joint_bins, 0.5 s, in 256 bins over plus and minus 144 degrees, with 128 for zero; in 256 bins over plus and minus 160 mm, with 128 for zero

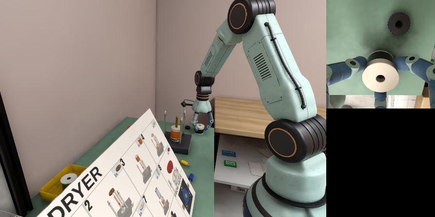R joints 53 20 115 12 40 57, 245 -346 32, 0 0 -100, -48 -88 0, 42, tips 0 -29 145, 25 14 145, -25 14 146. Torso joints 223. Base. Camera 203 543 448, 24 -91 -35, -96 -27 3

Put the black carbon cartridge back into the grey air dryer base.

128 125 127 127 132 129 48 128 128 128 128 128 128 128 128 128 128 128 128 128
